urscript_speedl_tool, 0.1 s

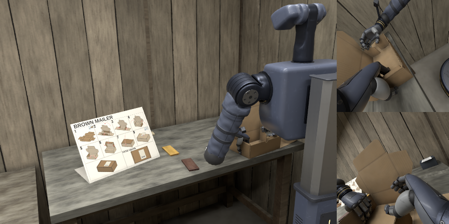R 548 633 1586, -93 23 -27, -34 -35 87, 48, tips 15 15 125, 21 78 125, 4 79 125, -13 79 122, -25 80 108. L 379 701 1472, -3 100 -1, -87 -3 -50, 15, tips 15 -33 124, 21 -62 125, 4 -65 125, -13 -62 121, -28 -63 109. Base. Camera 1522, -1 30 96, 100 4 0

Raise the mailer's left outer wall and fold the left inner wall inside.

speedl(in_tool([0.000, 0.000, 0.000, 0.00, 0.00, 0.00]), a=5) # right
rq_move(116) # right
set_thumb([0.011, -0.002, 0.001]) # right
set_index([0.000, 0.000, 0.000]) # right
set_middle([0.000, 0.000, 0.000]) # right
set_ring([0.000, 0.000, 0.000]) # right
set_little([0.000, 0.000, 0.000]) # right
speedl(in_tool([0.000, 0.000, 0.000, 0.04, 0.02, 0.00]), a=5) # left
rq_move(226) # left
set_thumb([0.003, -0.010, 0.003]) # left
set_index([0.000, 0.016, 0.010]) # left
set_middle([0.000, 0.000, 0.000]) # left
set_ring([0.000, 0.000, 0.000]) # left
set_little([0.000, 0.000, 0.000]) # left
set_base([0.000, 0.000, 0.00])
